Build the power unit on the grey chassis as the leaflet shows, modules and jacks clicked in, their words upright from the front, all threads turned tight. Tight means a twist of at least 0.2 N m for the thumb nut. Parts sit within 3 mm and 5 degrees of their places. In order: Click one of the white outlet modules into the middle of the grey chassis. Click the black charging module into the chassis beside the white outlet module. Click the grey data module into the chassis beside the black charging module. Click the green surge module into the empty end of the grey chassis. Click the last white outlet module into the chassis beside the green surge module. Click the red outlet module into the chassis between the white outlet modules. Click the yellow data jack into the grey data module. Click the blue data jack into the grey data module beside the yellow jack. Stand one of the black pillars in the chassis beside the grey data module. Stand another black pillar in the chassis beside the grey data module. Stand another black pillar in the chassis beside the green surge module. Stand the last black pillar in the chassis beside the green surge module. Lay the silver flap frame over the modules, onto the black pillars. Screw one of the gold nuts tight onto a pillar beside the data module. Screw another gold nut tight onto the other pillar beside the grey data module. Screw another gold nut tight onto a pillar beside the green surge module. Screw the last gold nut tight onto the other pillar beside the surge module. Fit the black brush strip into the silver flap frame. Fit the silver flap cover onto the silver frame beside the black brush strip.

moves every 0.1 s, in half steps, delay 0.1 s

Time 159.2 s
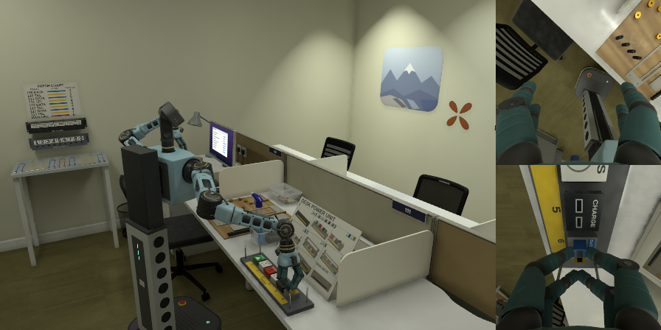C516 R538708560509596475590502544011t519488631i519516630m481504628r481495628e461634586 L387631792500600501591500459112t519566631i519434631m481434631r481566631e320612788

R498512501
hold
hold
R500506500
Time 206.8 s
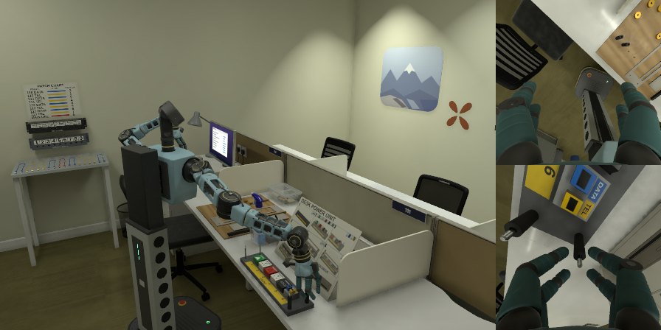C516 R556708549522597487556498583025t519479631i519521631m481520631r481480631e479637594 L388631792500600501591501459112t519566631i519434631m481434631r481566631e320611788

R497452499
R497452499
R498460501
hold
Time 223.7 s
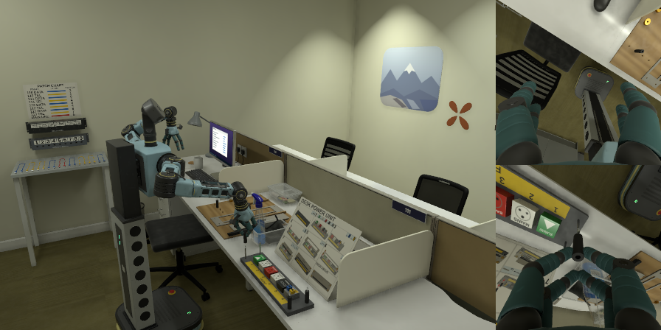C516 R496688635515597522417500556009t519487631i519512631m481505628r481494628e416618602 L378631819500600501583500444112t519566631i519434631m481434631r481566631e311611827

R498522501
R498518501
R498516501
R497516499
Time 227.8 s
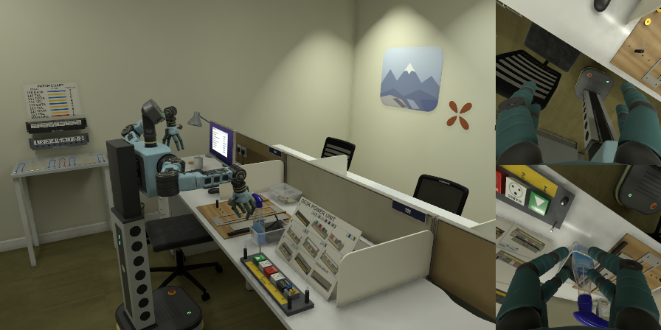C516 R493669651515597521417501556026t519479631i519521631m481521631r481479631e418617603 L378631819500600501583501444112t519566631i519434631m481434631r481566631e311611827

R462404646
R455436661503498501500
R449462672
R446482677
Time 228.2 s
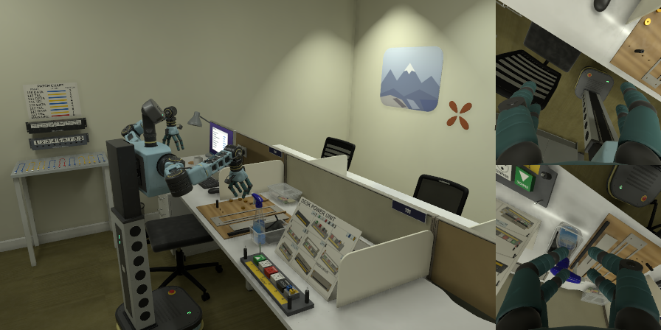C516 R489652671515597520417501556026t519479631i519521631m481521631r481479631e431618605 L378631819500600501583501444112t519566631i519434631m481434631r481566631e311611827

R443494679503498501500
R443504679
R440512678e646526634
R439526676503498501500e632526653
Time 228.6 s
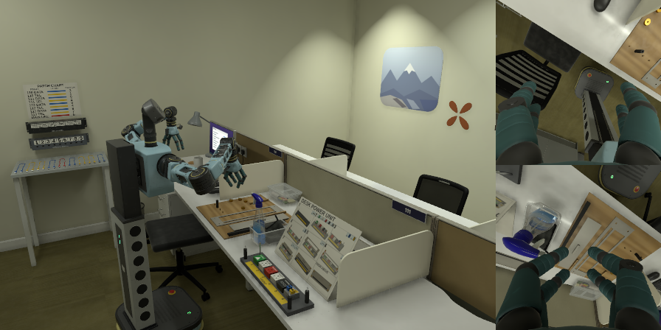C516 R481650698514597520417501556026t519479631i519521631m481521631r481479631e454620617 L378631819500600501583501444112t519566631i519434631m481434631r481566631e311611827

R440538671e610524661
R440556667
R438570661
R439582657504498499500
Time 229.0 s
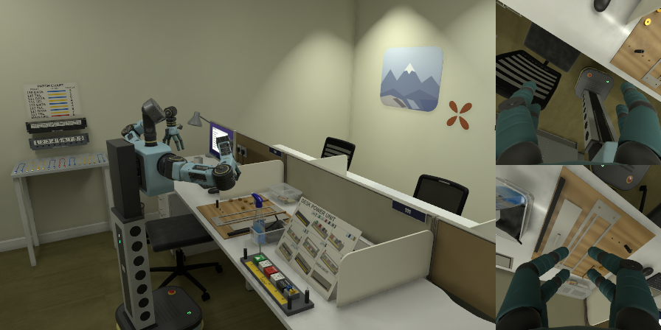C516 R473656725514597520417500555026t519479631i519521631m481521631r481479631e473624641 L378631819500600501583501444112t519566631i519434631m481434631r481566631e311611827

R439590652
R442596649
R441598647
R441600645e482542648
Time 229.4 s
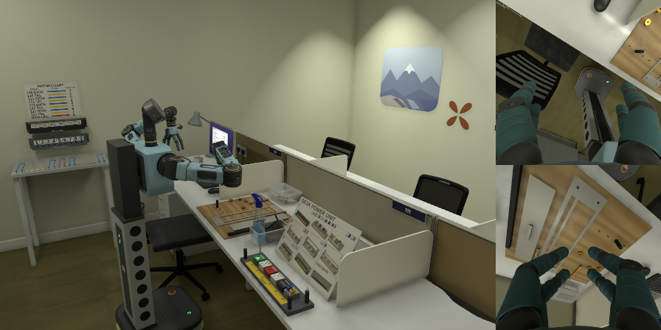C516 R465669749514597520416500555026t519479631i519521631m481521631r481479631e479630666 L378631819500600501583501444112t519566631i519434631m481434631r481566631e311611827

R441600645504498499500
R444598642
R445594635
R452586619
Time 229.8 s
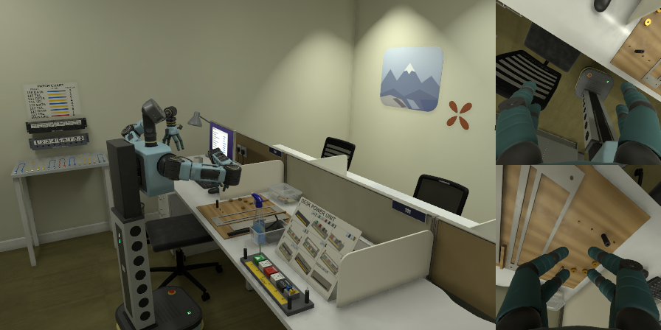C516 R457684772514597520416500554026t519479631i519521631m481521631r481479631e476637689 L378631819500600501583501444112t519566631i519434631m481434631r481566631e311611827

R457576600
R469564574504498499500
R478552549
R487534527
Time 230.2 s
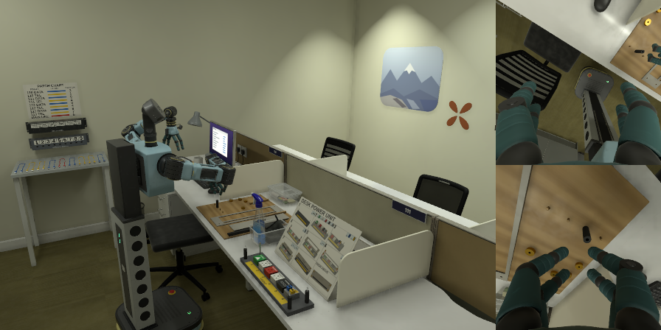C516 R451697789514597521416500554026t519479631i519521631m481521631r481479631e467642705 L378631819500600501583500444112t519566631i519434631m481434631r481566631e311611827

R494520511
hold
hold
hold
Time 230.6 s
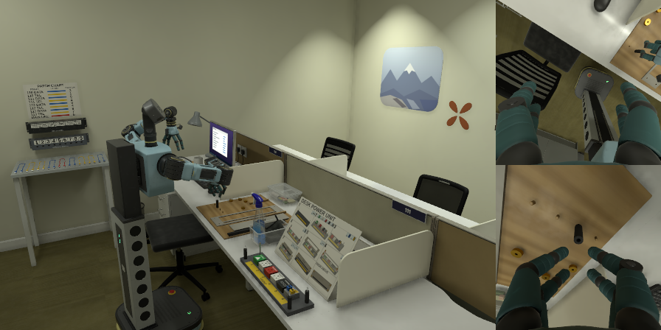C516 R449701793514597522416500554026t519479631i519521631m481521631r481479631e465644708 L378631819500600501583500444112t519566631i519434631m481434631r481566631e311611827

hold
R499498498
hold
hold
R500498496
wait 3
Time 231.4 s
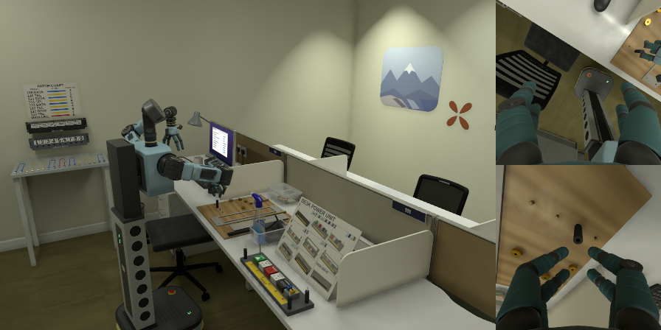C516 R449701793514597522416500554026t519479631i519521631m481521631r481479631e465644708 L378631819500600501583500444112t519566631i519434631m481434631r481566631e311611827

hold
R499510498
R499524496
R499538496
R500544496
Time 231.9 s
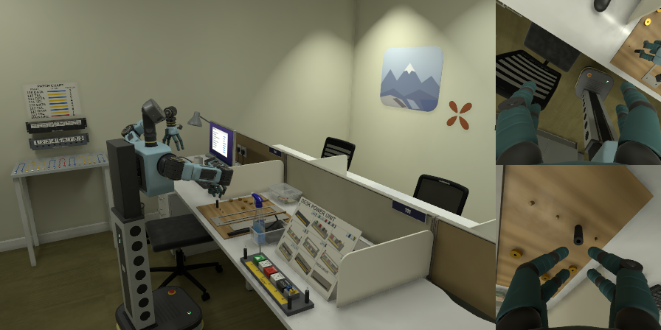C516 R449703793514597522416500554026t519479631i519521631m481521631r481479631e465645708 L378631819500600501583500444112t519566631i519434631m481434631r481566631e311611827

R501542497
R500534496
R499520498500500500500
hold
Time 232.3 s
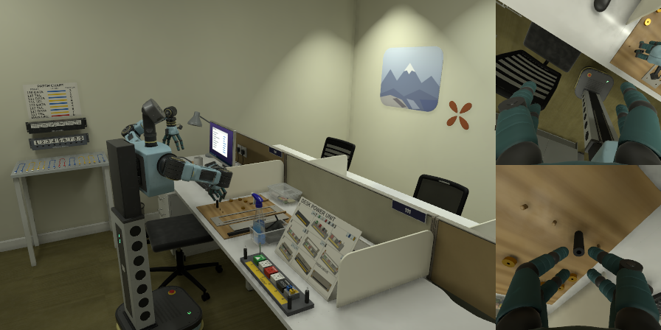C516 R449709793514597522416500554026t519479631i519521631m481521631r481479631e463647708 L378631819500600501583500444112t519566631i519434631m481434631r481566631e311611827

R499504498
hold
hold
hold
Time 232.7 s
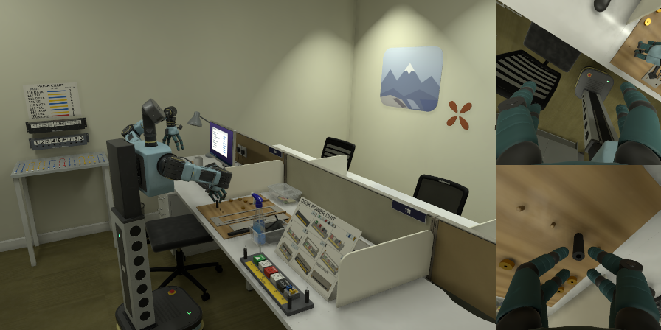C516 R449711793514597522416500554026t519479631i519521631m481521631r481479631e463648708 L378631819500600501583500444112t519566631i519434631m481434631r481566631e311611827

Rt500505500i500495500m500495500r500505500
hold
Rt500505500i500495500m500495500
Rt500505500i500495500m500495500r500505500
Rt500505500i500495500m500495500r500505500
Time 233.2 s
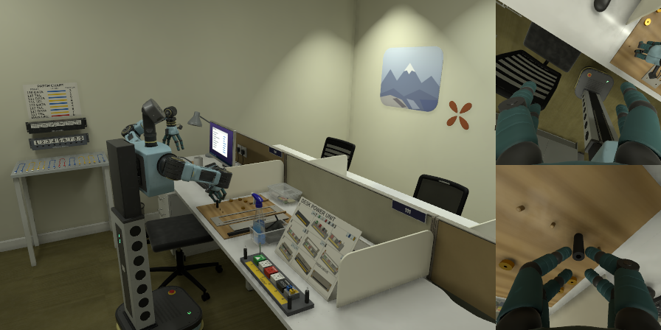C516 R449711793514597522416500554017t519484631i519517631m481517631r481483631e463648708 L378631819500600501583500444112t519566631i519434631m481434631r481566631e311611827

Rt500505500i500495500m500495500r500505500
Rt500502499i500496499m500497499r500503499
Rt500507497i500488495m500491496r500509496
Rt500512494i500481491m500484492r500516492
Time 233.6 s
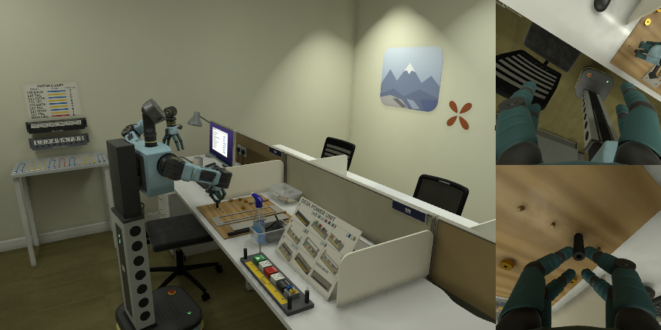C516 R449711793514597522416500554012t519487632i519515632m481511631r481488631e463648708 L378631819500600501583500444112t519566631i519434631m481434631r481566631e311611827

Rt500514493i500479489m500483491r500517491
Rt500514494i500478490m500486493
hold
Rr500513494
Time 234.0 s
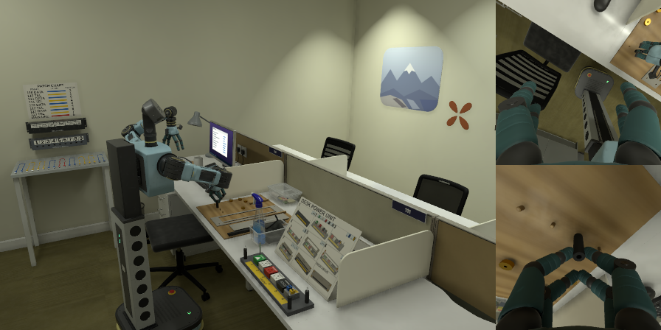C516 R449711793514597522416500554009t519488630i519513631m481505628r481494628e463648708 L378631819500600501583500444112t519566631i519434631m481434631r481566631e311611827

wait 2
R500476496
R500452496
R502416493e517460500
R503390486
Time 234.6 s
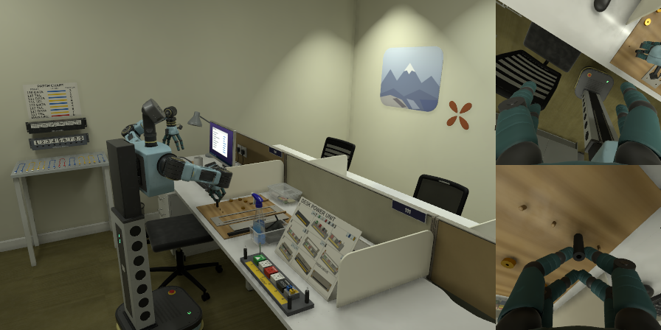C516 R449708793514597522416500554009t519488630i519513631m481505628r481494628e464647707 L378631819500600500583500444112t519566631i519434631m481434631r481566631e311611827

R512368465
R523358437
R536366405498502501500
R547380379
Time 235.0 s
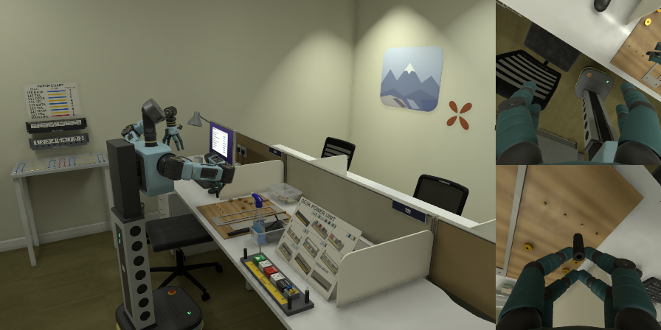C516 R451690789514596522416500554009t519488630i519513631m481506628r481494628e469639704 L378631819500600500583500444112t519566631i519434631m481434631r481566631e311611827

R555400359498502501500
R558416346e545464360
R560426339
R559428338
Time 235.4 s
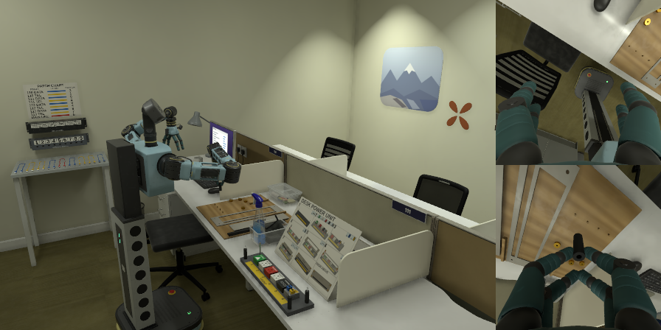C516 R458673769514596523416499554009t519488630i519513631m481506628r481494628e477633686 L378631819500600500583500444112t519566631i519434631m481434631r481566631e311611827

R559430338
R559430338498502501500
R560434335
R560438333
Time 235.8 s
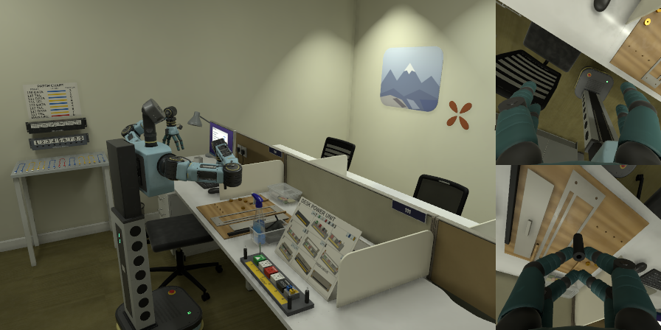C516 R467662745514596523416499554009t519488630i519513631m481506628r481494628e479629661 L378631819500600500583500444112t519566631i519434631m481434631r481566631e311611827

R556446330
R554454329
R550466324
R546474321496502501500
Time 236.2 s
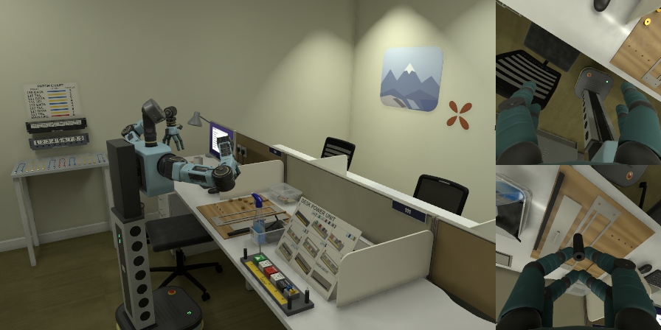C516 R476653719514596523416499555009t519488630i519513631m481506628r481494628e469624634 L378631819500600500583500444112t519566631i519434631m481434631r481566631e311611827

R542484321e354466372
R539490320e345470393
R539498320e346482414
R539504320t500513495i500478489e358486437
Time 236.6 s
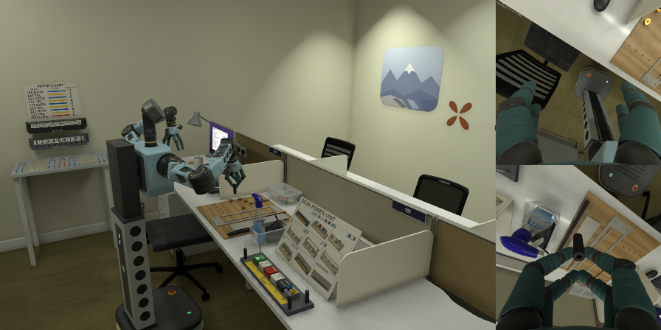C516 R483650692514597522417499555009t519488630i519513631m481506628r481494628e447618612 L378631819500600500583500444112t519566631i519434631m481434631r481566631e311611827

R547520323e381492458
R557538332499502498500e408500473
R570568353
R581594376
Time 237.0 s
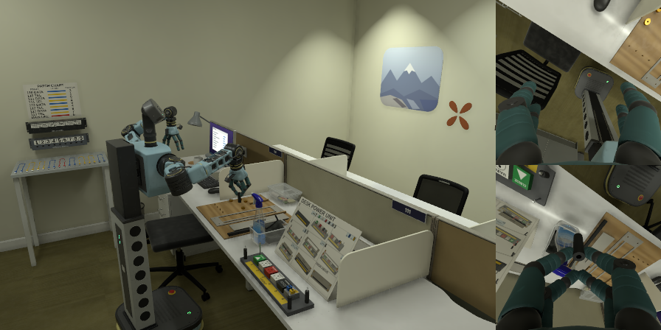C516 R490652665513597522417499555009t519488631i519513631m481506628r481494628e427617604 L378631819500600500583500444112t519566631i519434631m481434631r481566631e311611827

R585616405497502499500
R587626430
R577622451
R565610462
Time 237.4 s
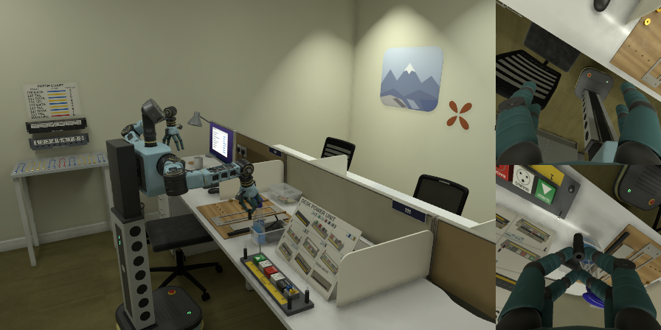C516 R503668649513596523417498556009t519488631i519513631m481506628r481494628e427617604 L378631819500600501583500444112t519566631i519434631m481434631r481566631e311611827

R546588474497502497500
R531568481
R517544489
hold
